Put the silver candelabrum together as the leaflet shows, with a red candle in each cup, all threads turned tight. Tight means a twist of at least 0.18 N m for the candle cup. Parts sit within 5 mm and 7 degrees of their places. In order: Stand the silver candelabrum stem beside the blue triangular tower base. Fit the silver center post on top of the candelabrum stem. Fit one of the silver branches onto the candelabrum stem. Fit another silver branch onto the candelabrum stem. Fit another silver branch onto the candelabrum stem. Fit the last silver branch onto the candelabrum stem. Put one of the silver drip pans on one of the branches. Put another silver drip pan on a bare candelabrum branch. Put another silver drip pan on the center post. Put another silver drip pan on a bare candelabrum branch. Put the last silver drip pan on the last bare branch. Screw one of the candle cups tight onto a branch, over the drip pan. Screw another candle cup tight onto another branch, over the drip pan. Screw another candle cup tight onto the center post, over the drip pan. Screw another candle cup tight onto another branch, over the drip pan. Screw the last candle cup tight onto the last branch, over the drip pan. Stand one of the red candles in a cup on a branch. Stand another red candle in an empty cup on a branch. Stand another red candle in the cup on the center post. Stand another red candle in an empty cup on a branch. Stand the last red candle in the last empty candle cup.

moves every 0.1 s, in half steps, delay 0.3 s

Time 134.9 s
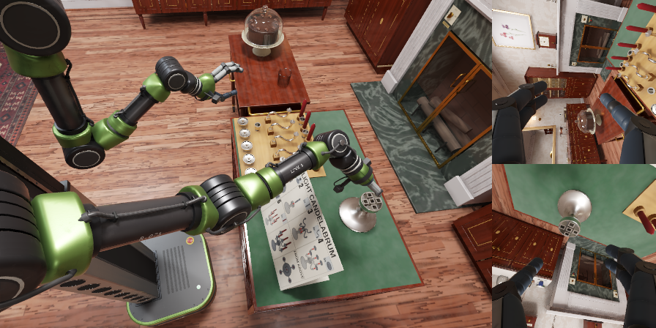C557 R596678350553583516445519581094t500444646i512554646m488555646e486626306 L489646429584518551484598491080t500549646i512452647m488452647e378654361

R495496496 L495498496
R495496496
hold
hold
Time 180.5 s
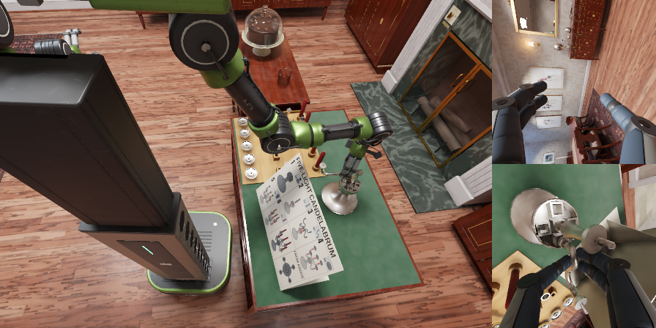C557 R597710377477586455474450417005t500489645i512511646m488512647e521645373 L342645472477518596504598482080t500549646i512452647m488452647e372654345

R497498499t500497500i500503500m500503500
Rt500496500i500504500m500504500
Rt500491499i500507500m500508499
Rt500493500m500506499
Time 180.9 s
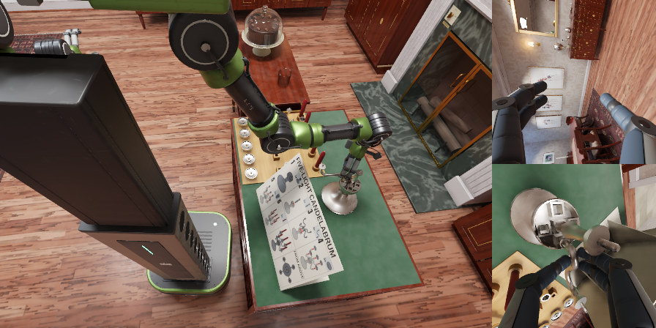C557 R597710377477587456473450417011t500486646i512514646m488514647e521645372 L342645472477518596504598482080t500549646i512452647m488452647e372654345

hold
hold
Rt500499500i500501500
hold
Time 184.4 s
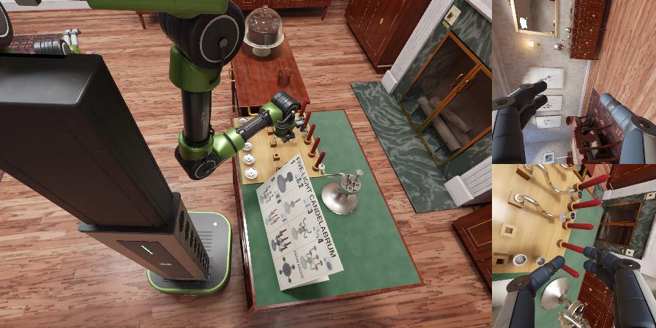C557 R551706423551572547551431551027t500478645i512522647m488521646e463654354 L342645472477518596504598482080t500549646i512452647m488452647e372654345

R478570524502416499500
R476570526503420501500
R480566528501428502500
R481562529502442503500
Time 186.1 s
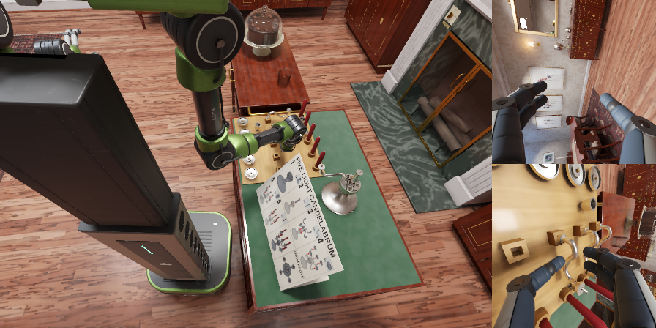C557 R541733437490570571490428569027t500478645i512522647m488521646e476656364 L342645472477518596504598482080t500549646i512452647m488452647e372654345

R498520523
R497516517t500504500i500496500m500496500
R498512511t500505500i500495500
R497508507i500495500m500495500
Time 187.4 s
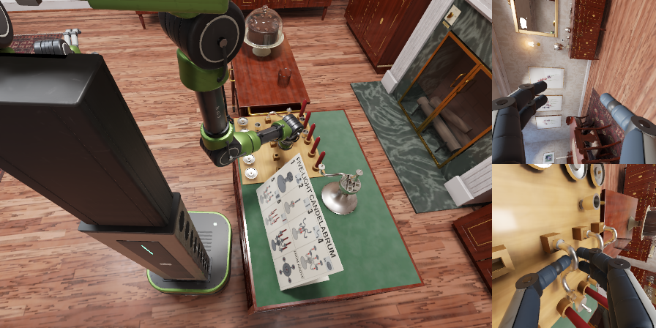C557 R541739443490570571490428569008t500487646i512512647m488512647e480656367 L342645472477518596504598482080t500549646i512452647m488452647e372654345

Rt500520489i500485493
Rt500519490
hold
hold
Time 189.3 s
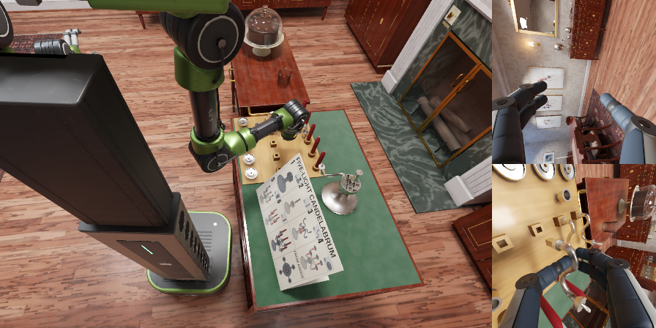C557 R546710435509570571507428569005t500489644i512510646m488511646e470656360 L342645472477518596504598482080t500549646i512452647m488452647e372654345

R557408412500572500500
R564424405500574500500
R568442397500574500500
R574460391499574498500
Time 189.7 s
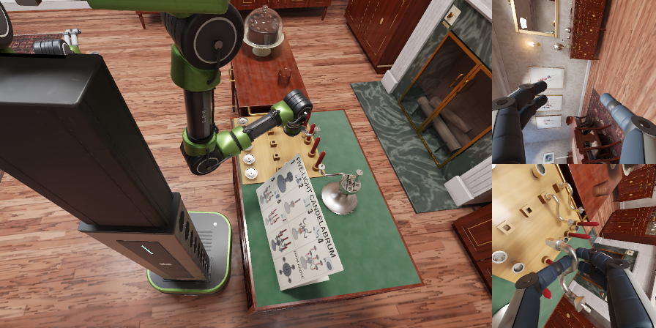C557 R554692423536569563533428561005t500489644i512510646m488511646e465655359 L342645472477518596504598482080t500549646i512452647m488452647e372654345

R577474389499572498500
R580486386499570498500
R582496385497568499500
R581506384497568499500
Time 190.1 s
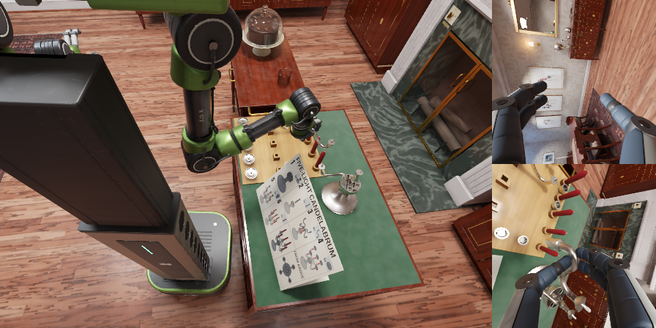C557 R567684405558569542555428542005t500489644i512510646m488511646e466655361 L342645472477518596504598482080t500549646i512452647m488452647e372654345

R580512386497568499500
R580522386497568499500
R580530389497568499500
R576540394498568501500
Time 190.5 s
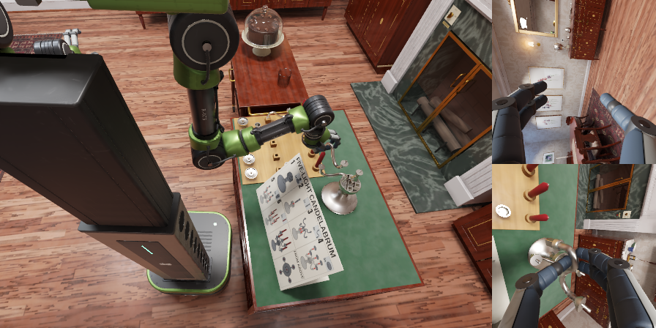C557 R581684386570570517567428518005t500489644i512510646m488511646e472656364 L342645472477518596504598482080t500549646i512452647m488452647e372654345

R573550403500564500500
R562556420500554500500
R551558440497544499500
R536554467497530499500
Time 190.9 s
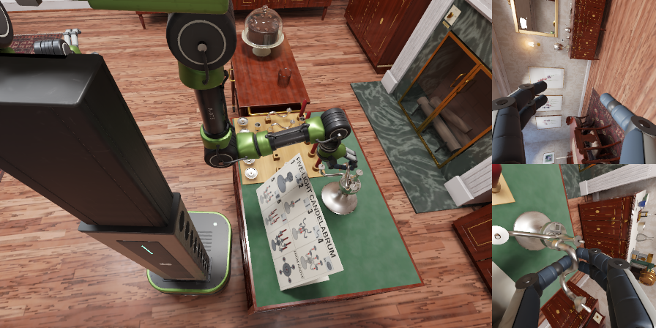C557 R594691367571570489570429492005t500489644i512510646m488511646e483656366 L342645472477518596504598482080t500549646i512452647m488452647e372654345

R521548488
R509530499
R501516502500502500500t500518492i500484493m500484493
hold
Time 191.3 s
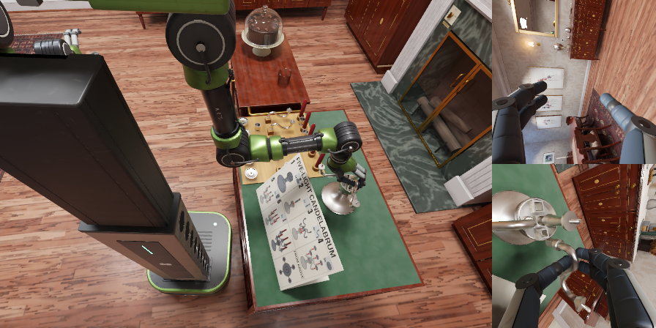C557 R601700360567570474567428479005t500489644i512510646m488511646e490655366 L342645472477518596504598482080t500549646i512452647m488452647e372654345

hold
hold
hold
hold
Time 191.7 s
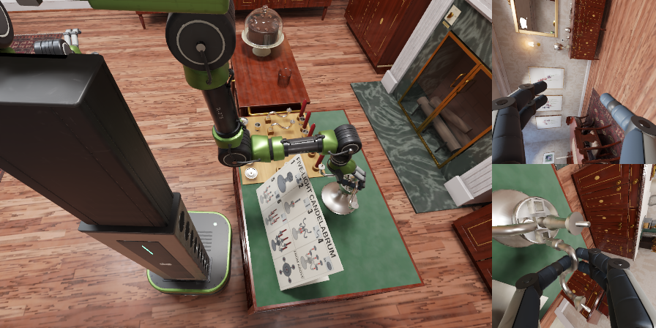C557 R602702360567570473566428478005t500489645i512510646m488511646e490655366 L342645472477518596504598482080t500549646i512452647m488452647e372654345

hold
R497498499
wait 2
R499502506496500498500
R501506512492500496500
R503508515491500494500
R502508513492498496500
R500508507
R499506503
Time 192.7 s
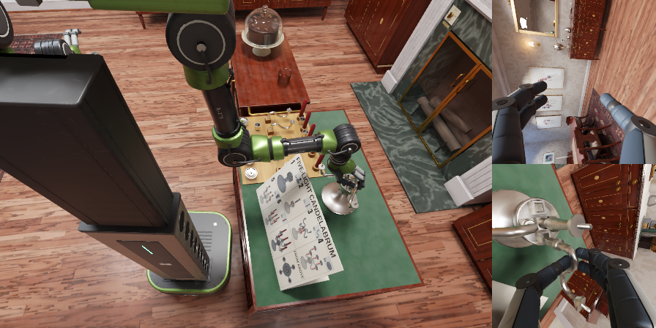C557 R602703361567568472565427480005t500489645i512510646m488511646e490655366 L342645472477518596504598482080t500549646i512452647m488452647e372654345

R498508501
R497508499
R497510499
R497510499
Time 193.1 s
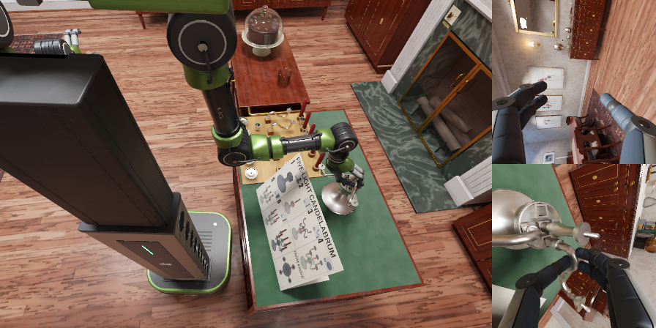C557 R603704363569566470564426482005t500489645i512510646m488511646e490655367 L342645472477518596504598482080t500549646i512452647m488452647e372654345

hold
hold
R499500498
hold
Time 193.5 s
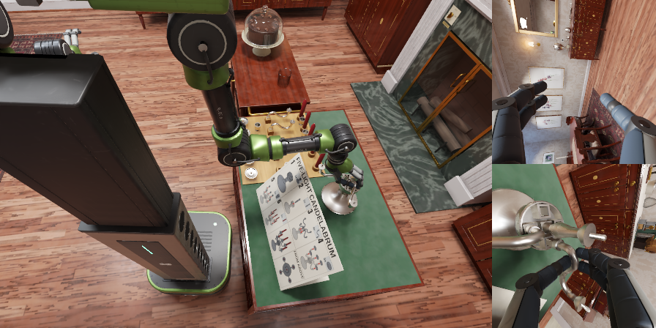C557 R602706363569566470564426483005t500489645i512510646m488511646e490655366 L342645472477518596504598482080t500549646i512452647m488452647e372654345

hold
hold
R497504499
R497510499
R497516499
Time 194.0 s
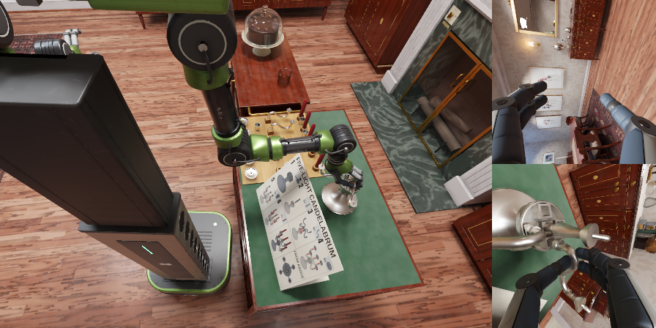C557 R603707363569566470564426483005t500489645i512510646m488511646e490655366 L342645472477518596504598482080t500549646i512452647m488452647e372654345

R499518498
R499516498
R499512498t500514494i500488495m500488495
R497508499t500505498i500496498m500496498
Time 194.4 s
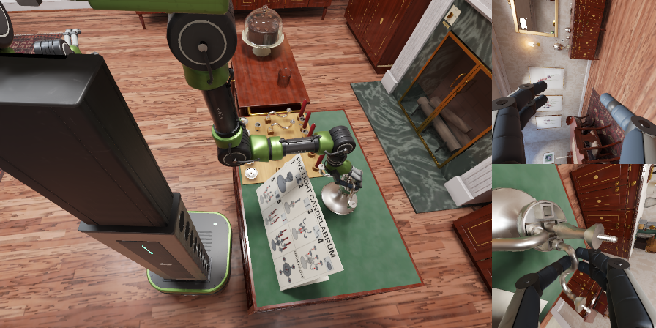C557 R602709363569566470564426483005t500489645i512510646m488511646e490655366 L342645472477518596504598482080t500549646i512452647m488452647e372654345

Rt500499500i500501500m500501500
Rt500498500i500502500m500502500
Rt500497500i500503500m500503500
Rt500496500i500504500m500504500
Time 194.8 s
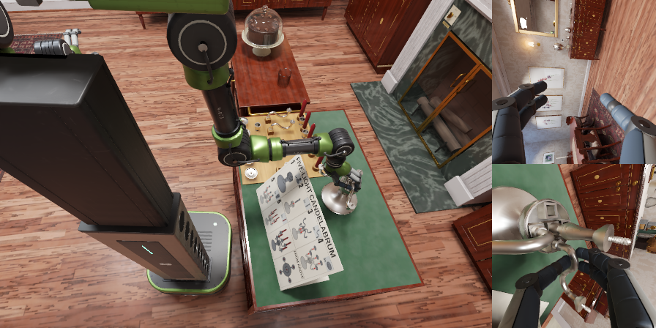C557 R602711363569566470564426483007t500488645i512512646m488512646e490655366 L342645472477518596504598482080t500549646i512452647m488452647e372654345

Rt500492500i500508500m500507500
hold
R499498498
hold
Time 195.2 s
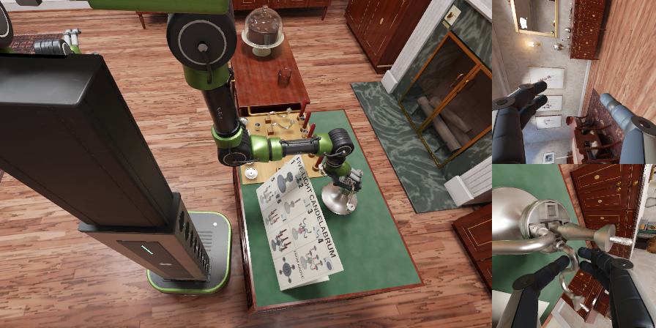C557 R602711363569566470564426483017t500483645i512516646m488517646e490655367 L342645472477518596504598482080t500549646i512452647m488452647e372654345

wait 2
R484484506
R469466511t500499500i500501500m500501500
R458436516
R459414518
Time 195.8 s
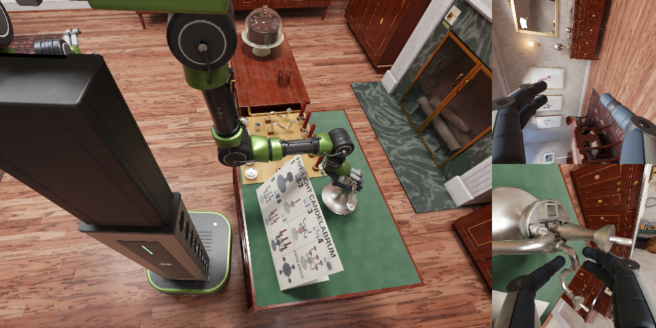C557 R602711363569566470564426483026t500478645i512521646m488521647e490655367 L342645472477518596504598482080t500549646i512452647m488452647e372654345

R467412529500490500500
R479426545501478502500
R483460569502462506500
R486490591503448508500
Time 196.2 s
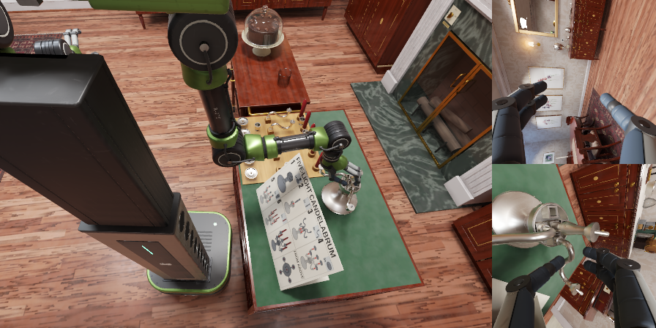C557 R596701366569566471565426483027t500477645i512522646m488522647e484656366 L342645472477518596504598482080t500549646i512452647m488452647e372654345

R477516607501436509500
R466532614501430509500
R452540616502426511500
R440542612502426511500
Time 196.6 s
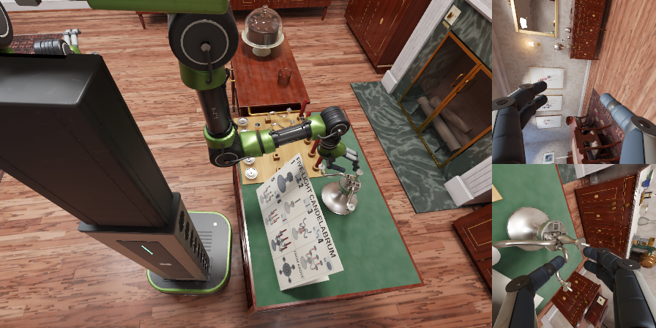C557 R594695378571569487569428497027t500477645i512522646m488522647e482656366 L342645472477518596504598482080t500549646i512452647m488452647e372654345

R432542608501424512500
R426542605498424511500
R423542602498426511500
R421544601497426509500
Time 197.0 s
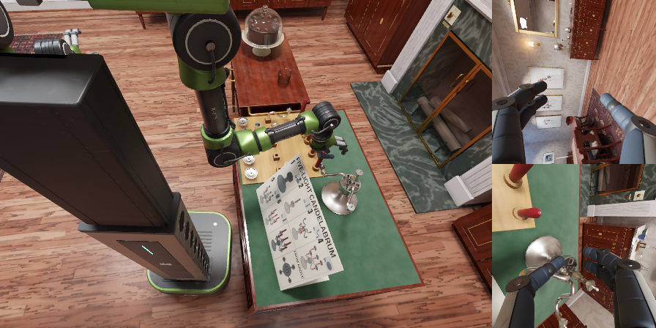C557 R586701398567573516568432526027t500477645i512522646m488522647e479656366 L342645472477518596504598482080t500549646i512452647m488452647e372654345

R420542599497426509500
R417542599495426511500
R416542597494428509500
R416542597494428509500
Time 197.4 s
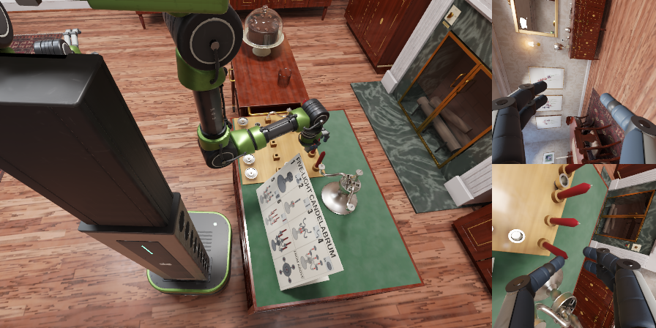C557 R573709416550577540555436554027t500477645i512522646m488522647e477656365 L342645472477518596504598482080t500549646i512452647m488452647e372654345

R416544597493428507500
R416544597493430507500
R419546595492432506500
R426546590492436506500
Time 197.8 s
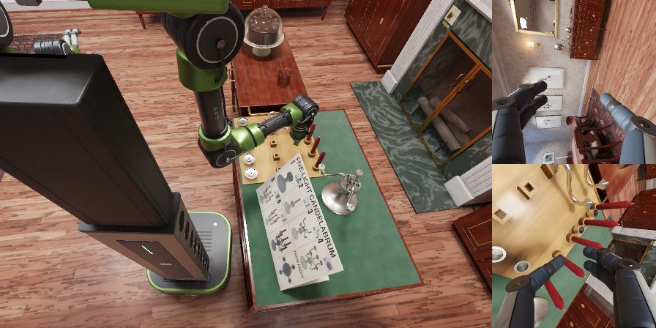C557 R558716433526581553531441575028t500477645i512522646m488522647e480656367 L342645472477518596504598482080t500549646i512452647m488452647e372654345

R436542581493446504500
R447540569495456503500
R462538552497472502500
R478534536498484501500
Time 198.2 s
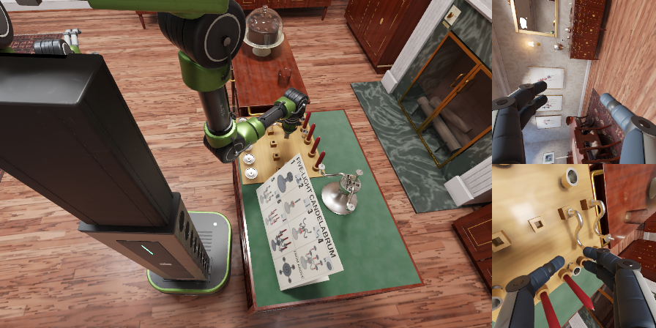C557 R545724449503584554502446584028t500477645i512522646m488522647e485656373 L342645472477518596504598482080t500549646i512452647m488452647e372654345

R490522521
R496512508
hold
hold
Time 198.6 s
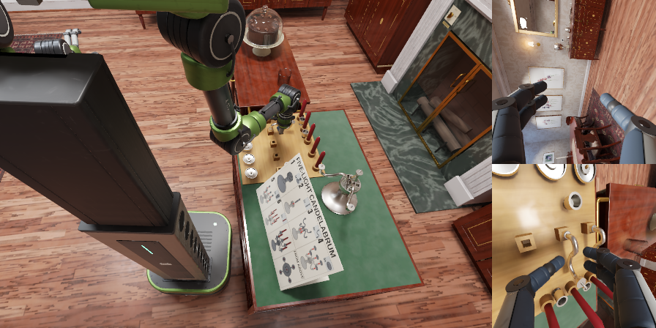C557 R539730457493585552489448584028t500477645i512522646m488522647e488655378 L342646472477518596504598482080t500549646i512452647m488452647e372654345

hold
R499508506502500499500
R496518512
R496526515
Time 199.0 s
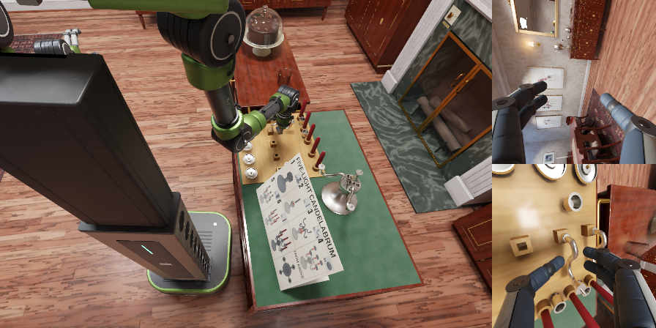C557 R539732458493585552489448584028t500477645i512522646m488522647e488655378 L342645472477518596504598482080t500549646i512452647m488452647e372654345

R496526515
R497522514
R498518511t500503500i500496500m500496500
R498514508t500504500i500495500m500495500
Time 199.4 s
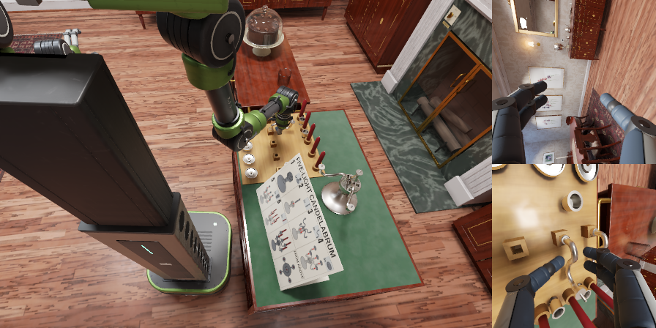C557 R538735460493585552488447584028t500477645i512522646m488522647e489654380 L342646472477518596504598482080t500549646i512452647m488452647e372654345

R498510504m500495500
Rt500504500i500495500m500495500
Rt500504500i500495500m500495500
Rt500504500i500495500m500495500
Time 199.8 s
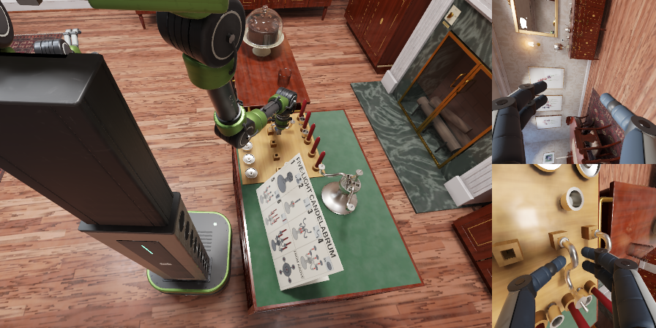C557 R538738462493585552488447584020t500481645i512518646m488517647e491654382 L342645472477518596504598482080t500549646i512452647m488452647e372654345

Rt500504500i500495500m500495500
Rt500504500i500495500m500495500
Rt500504501i500498500m500500499
Rt500503499i500497499m500496499
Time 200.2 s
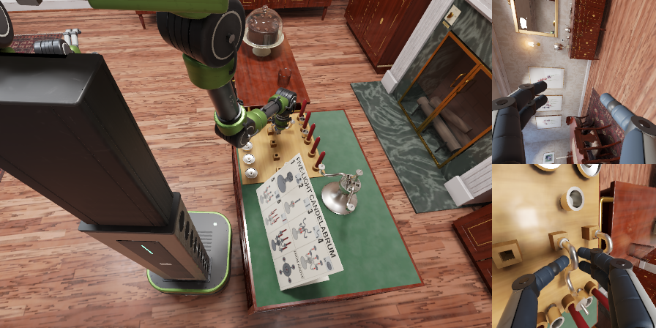C557 R538738462493585553488447584010t500485645i512512647m488513647e491654383 L342645472477518596504598482080t500549646i512452647m488452647e372654345

Rt500510495i500491496m500490496
Rt500517491i500485493m500483493
Rt500519490i500484492m500483492
Ri500483492m500483492
Ri500484493
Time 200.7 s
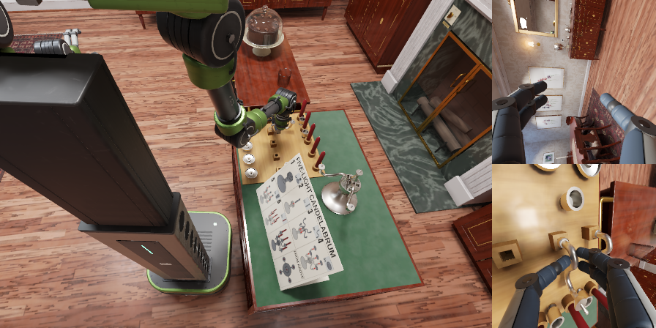C557 R538739462493585552488447584006t500488645i512511646m488511647e491654383 L342646472477518596504598482080t500549646i512452647m488452647e372654345

R499486498
R499468498
R499442496
R500416493500498500500
R507400474500492500500
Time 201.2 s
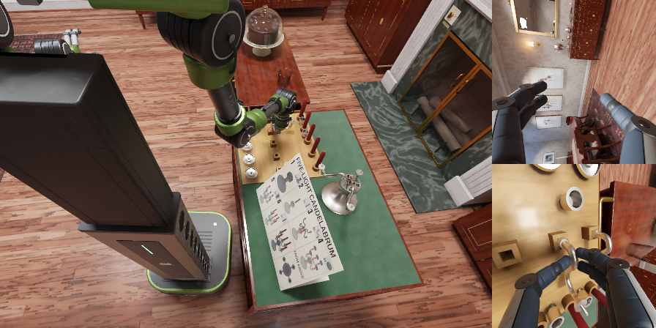C557 R538737463493585553488447584005t500488644i512510646m488511646e490654382 L342645472477518596504598482080t500549646i512452647m488452647e372654345

R519394446502482499500
R531402417502472499500
R540410398502464499500
R549422390499462498500
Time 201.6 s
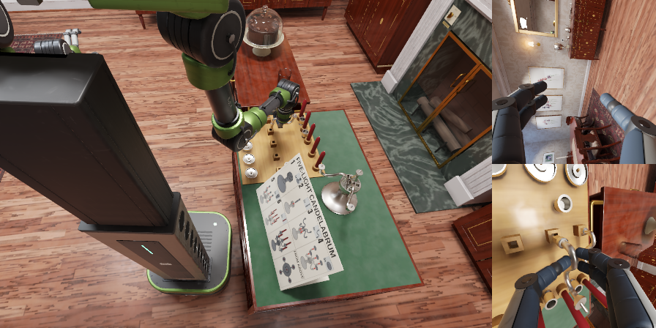C557 R539722459491585552485447583005t500488644i512510646m488511646e488655378 L342645472477518596504598482080t500549646i512452647m488452647e372654345

R564434390499460498500
R578448393499458498500
R589456395501458497500
R598464398501458497500
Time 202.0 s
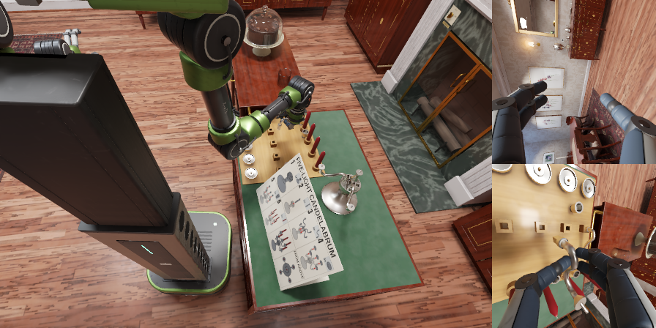C557 R547709442481585550468447578005t500489644i512510646m488511646e486656372 L342645472477518596504598483080t500549646i512452647m488452647e372654345

R605470401501460497500
R610474405499460498500
R611478407501460497500
R615480409501460497500
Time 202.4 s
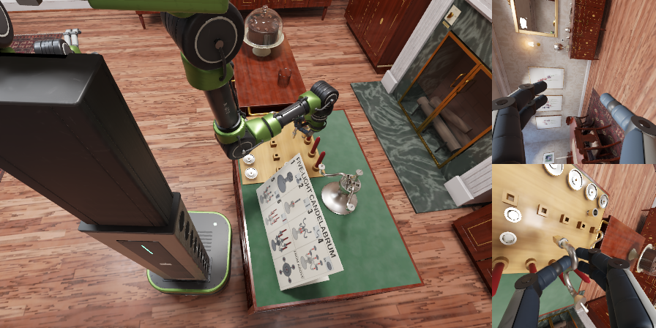C557 R562703426470584545450446568005t500489644i512510646m488511646e494654373 L342646472477518596504598482080t500549646i512452647m488452647e372654345

R613482410501460497500
R614484412501462497500
R614486412501462497500
R613488413501462497500
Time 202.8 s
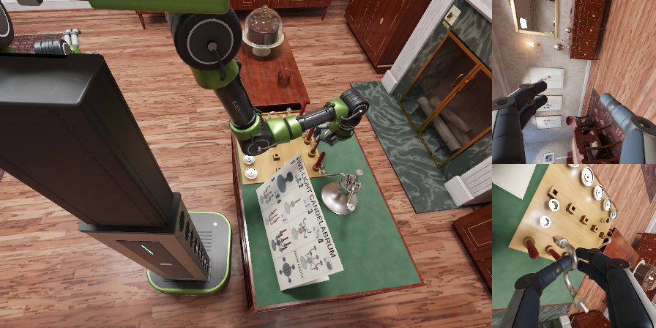C557 R581700411461584537436446554005t500489644i512510646m488511646e509650375 L342645472477518596504598482080t500549646i512452647m488452647e372654345

R609490415499462496500
R598494420499466496500
R584500427501470497500
R561508440501478497500
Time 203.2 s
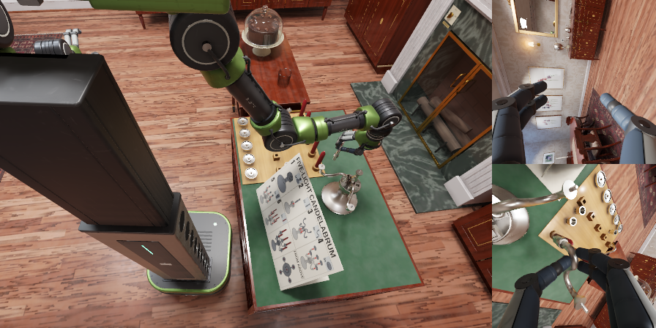C557 R600698397454584528425446539005t500489644i512510646m488511646e527642373 L342645472477518596504598482080t500549646i512452647m488452647e372654345

R538518456501486497500
R517520472
hold
hold
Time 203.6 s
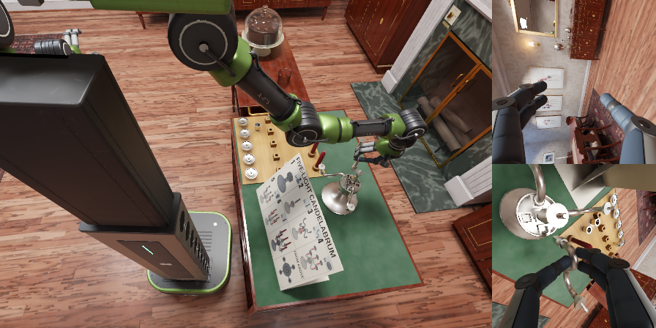C557 R612700386451584522420447527005t500489644i512510646m488511646e539633371 L342645472477518596504598482080t500549646i512452647m488452647e372654345

hold
hold
R499498498
hold
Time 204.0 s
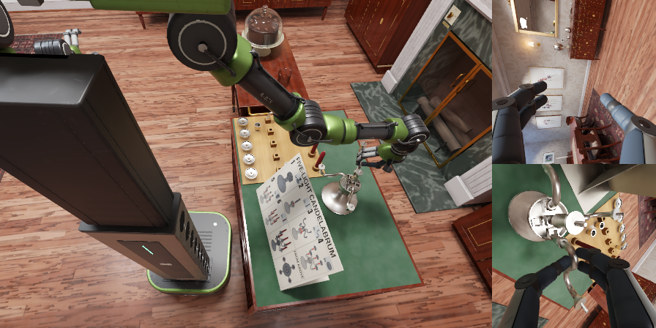C557 R613702385451585521419447526005t500489644i512510646m488511646e540632370 L342645472477518596504598482080t500549646i512452647m488452647e372654345

R498498497
R496502493504500502500
R492506488507500503500
R492508484508500504500
R493508486507502503500
R495506489
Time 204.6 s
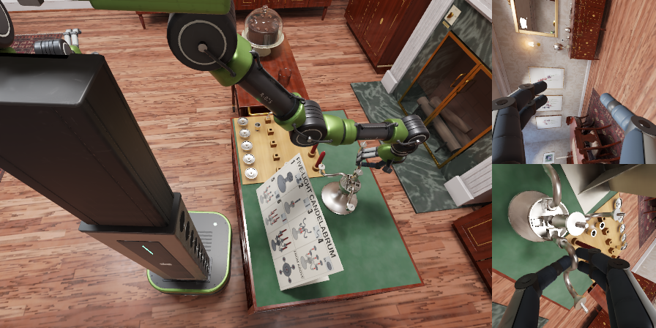C557 R612702384451584522420446526005t500489644i512510646m488511646e540632370 L342645472477518596504598482080t500549646i512452647m488452647e372654345

R496504493503500501500
R496506498
R497508499
R499508498
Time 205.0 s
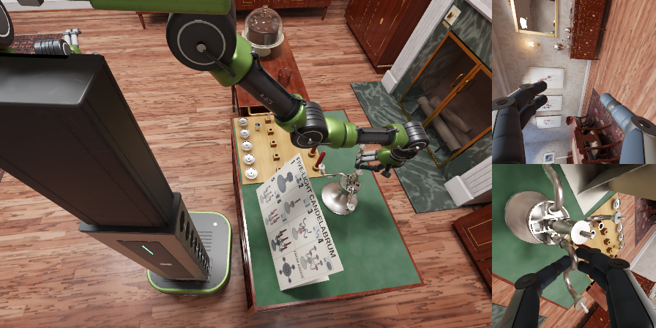C557 R612704382450583525421444525005t500489644i512510646m488511646e541632368 L342645472477518596504598482080t500549646i512452647m488452647e372654345

R499508498
hold
hold
hold
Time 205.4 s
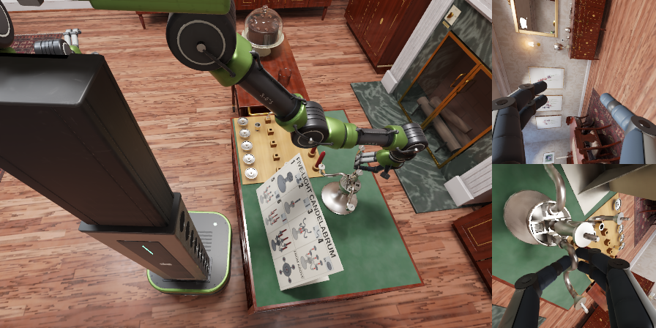C557 R612706382449583525421444524005t500489644i512510646m488511646e541631368 L342645472477518596504598482080t500549646i512452647m488452647e372654345

R497498499
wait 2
R499504498
R499512498
R499516498
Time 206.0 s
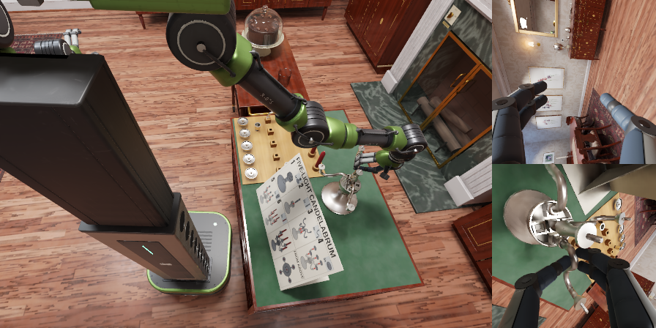C557 R612706382449583525421444524005t500489644i512510646m488511646e541631368 L342645472477518596504598482080t500549646i512452647m488452647e372654345

R498518497
R496514498
R496512498t500513494i500488495m500487494
R497506499t500505498i500496498m500495498
